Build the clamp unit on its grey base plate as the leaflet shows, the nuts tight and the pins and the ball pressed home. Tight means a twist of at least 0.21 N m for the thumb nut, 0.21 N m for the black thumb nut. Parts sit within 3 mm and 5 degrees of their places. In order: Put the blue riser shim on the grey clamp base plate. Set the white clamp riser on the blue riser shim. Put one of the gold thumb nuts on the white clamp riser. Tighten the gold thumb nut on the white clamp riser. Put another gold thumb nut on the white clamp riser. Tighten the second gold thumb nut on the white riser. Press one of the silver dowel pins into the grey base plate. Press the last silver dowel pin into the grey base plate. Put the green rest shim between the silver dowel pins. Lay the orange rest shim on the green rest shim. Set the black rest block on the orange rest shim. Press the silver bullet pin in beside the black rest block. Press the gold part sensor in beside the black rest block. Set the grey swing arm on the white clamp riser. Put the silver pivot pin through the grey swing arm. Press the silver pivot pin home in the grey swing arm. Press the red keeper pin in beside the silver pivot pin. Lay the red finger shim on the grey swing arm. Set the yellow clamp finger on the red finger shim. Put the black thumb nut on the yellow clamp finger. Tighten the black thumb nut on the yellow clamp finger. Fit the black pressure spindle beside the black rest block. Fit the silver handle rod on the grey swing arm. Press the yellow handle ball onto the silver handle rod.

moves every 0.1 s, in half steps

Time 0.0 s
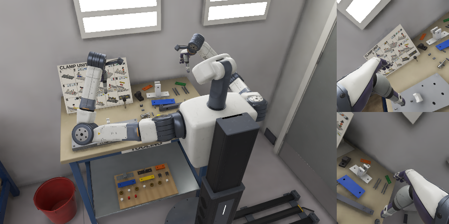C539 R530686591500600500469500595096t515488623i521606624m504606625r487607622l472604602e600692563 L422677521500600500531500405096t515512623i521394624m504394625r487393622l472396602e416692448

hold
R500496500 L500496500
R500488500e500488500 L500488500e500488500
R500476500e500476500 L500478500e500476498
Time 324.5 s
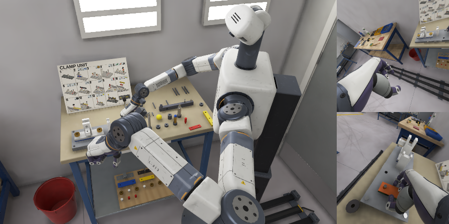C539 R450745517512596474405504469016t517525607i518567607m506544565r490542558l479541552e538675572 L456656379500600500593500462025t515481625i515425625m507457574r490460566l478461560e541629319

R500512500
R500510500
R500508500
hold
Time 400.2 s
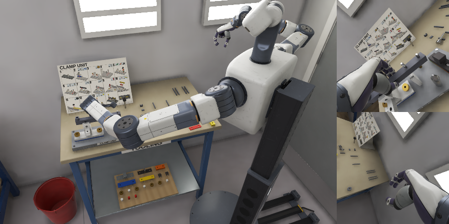C539 R585657608500600501415500553036t515521624i524572625m506572625r490540566l478539559e683629575 L412718504493599511520512403014t515469625i522439626m504440625r487442621l473444609e470656415

L502498504488500497500
hold
hold
L502492500500500500500t501469487i497519492m501507497
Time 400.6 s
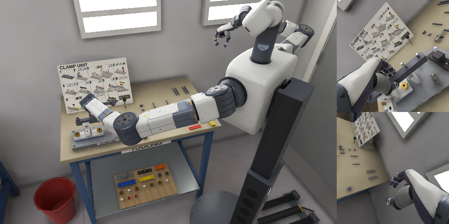C539 R585657608500600501415500553036t515521624i524572625m506572625r490540566l478539559e683629575 L412719505495600505520506402014t516469625i523440626m504440625r487441621l473444609e470656418

hold
hold
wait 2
L502494500498500502500
L502498500498498502500e496492504
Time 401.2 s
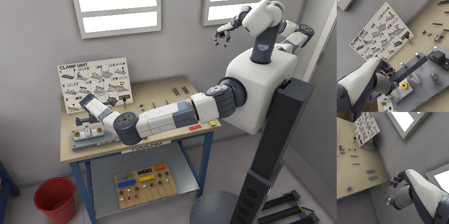C539 R585657608500600501415500553036t515521624i524572625m506572625r490540566l478539559e683629575 L412719505495600505520506402014t516469625i522440626m505440625r487441621l473444609e470656418

L502500502498498502500e498494504
L502502500e498498504
L502504500
L502504498
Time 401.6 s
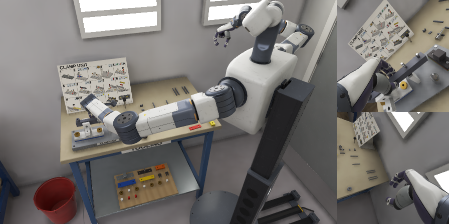C539 R585657608500600501415500553036t515521624i524572625m506572625r490540566l478539559e683629575 L412721505494600504521505402014t516469625i522439626m505440625r487442621l473444609e469656419

L504504498
L504504498
L502502500
L502500500500498500500
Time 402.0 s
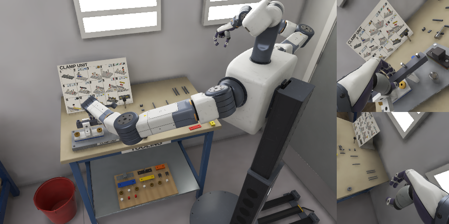C539 R585657608500600501415500553036t515521624i524572625m506572625r490540566l478539559e683629575 L412723505494600504521505402014t516469625i522440626m505440625r487441621l473444609e470657419

L502500500
Lm500506497r501503499
hold
L502494500
hold
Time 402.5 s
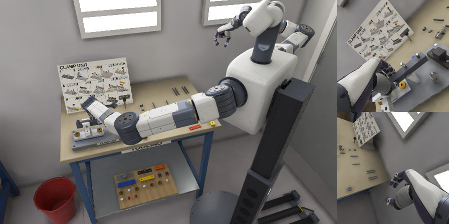C539 R585657608500600501415500553036t515521624i524572625m506572625r490540566l478539559e683629575 L412723505494600504522505403014t515469625i522440626m505440625r488441621l473444609e470657419

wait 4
L502492500t502469487i498520491
hold
hold
hold
L502498500t501480494i497512496m500504499r500502499l501500500
Lt500497499i499502499m500501500r500501500l501500500
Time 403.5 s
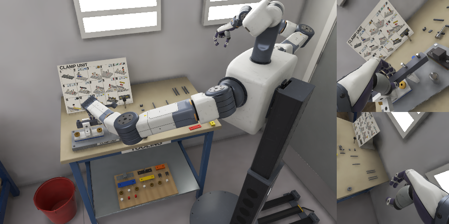C539 R585657608500600501415500553036t515521624i524572625m506572625r490540566l478539559e683629575 L412723505494600504522505403015t516470625i523440626m505440625r488441621l473444609e470657419

Lt500502500i501498500m500498500r500498500l500498500
Lt500503500i501496500m500496500r500496500l499496500
Lt500506500i501493500m500492500r500491500l499488500
L500502498t499507499i499492500m500492500r500490500
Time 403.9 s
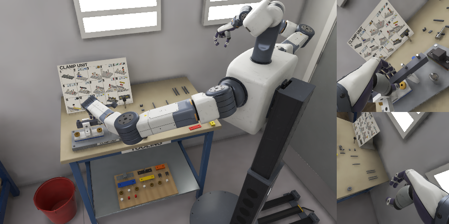C539 R585657608500600501415500553036t515521624i524572625m506572625r490540566l478539559e683629575 L412723505494600504522505403023t516474625i524435626m505436626r488437621l473439609e470657420

Lt499504500i498495500m499495500l500491500
Lt500501500l500494500
Lt500499500
Lt500498500i499500500m500499500
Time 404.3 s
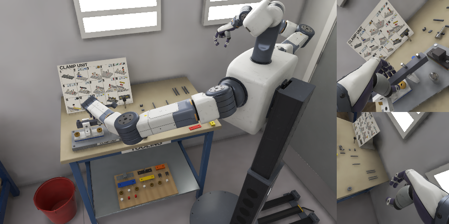C539 R585657608500600501415500553036t515521624i524572625m506572625r490540566l478539559e683629575 L412723505494600504522505403032t515478625i522430626m504431625r488430621l473429609e470657420

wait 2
L500496500
L500488500
L500480500
L500476500
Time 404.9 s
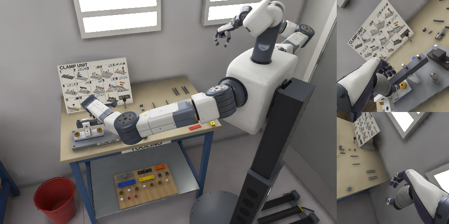C539 R585657608500600501415500553036t515521624i524572625m506572625r490540566l478539559e683629575 L412721505494600504522505403031t515476625i521430626m504430626r488430621l473428609e470656419

L500474500
L500480500
L500488500
hold
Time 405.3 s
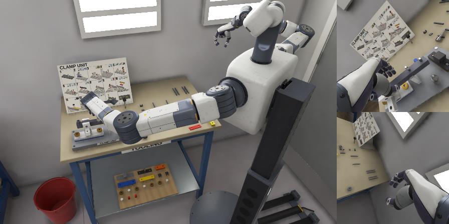C539 R585657608500600501415500553036t515521624i524572625m506572625r490540566l478539559e683629575 L412717505494600504522505403031t515476625i521430626m504430626r488430621l473428609e469655418

hold
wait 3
L498502500
L498504500
hold
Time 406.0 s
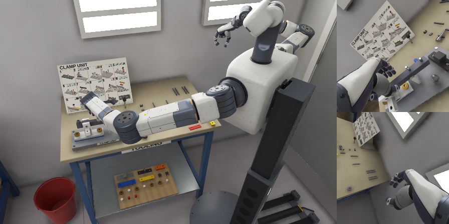C539 R585657608500600501415500553036t515521624i524572625m506572625r490540566l478539559e683629575 L412717505494600504522505403031t515476625i521430626m504430626r488430621l473428609e469655418

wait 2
Li500499500
Lt499506501i499492502m500507495r500503499
Lt499519502i497479502m501521480r501517489l502510497
Lt500529500i496471499m501524465r502530469l505525485
Lt500528497i495474496m501516460r502526457l507532464
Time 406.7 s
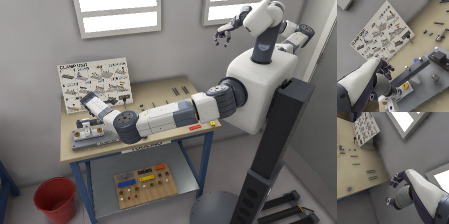C539 R585657608500600501415500553036t515521624i524572625m506572625r490540566l478539559e683629575 L412718505494600504522505403049t514494627i518409628m505451604r489449608l475441604e469655418

Lt501518496i498485496m501506474r501510462l503521456
Li498494498m501502489r501501477l501505471
Lm500501494l500499487
Lr500500496l500499497
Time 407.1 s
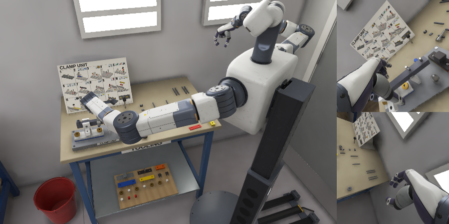C539 R585657608500600501415500553036t515521624i524572625m506572625r490540566l478539559e683629575 L412718505494600504522505403071t515512623i515395624m506457577r490460568l479461562e469655418

Lm500499497l500500498
Lt500498501i500501501
L500492500t500484501i500511502
L500478500t500483499
